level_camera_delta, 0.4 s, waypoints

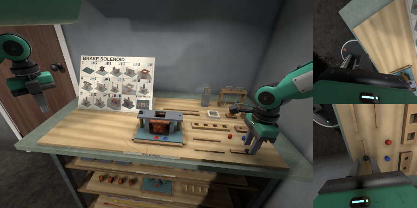R 341 396 369, 0 100 -1, 13 1 99, 33. L -400 271 432, 0 100 1, 75 -1 66, 0. Base. Camera 448, 0 50 86, 100 0 0

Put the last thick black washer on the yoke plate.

R502516504501500500500 L500500500 B500500500
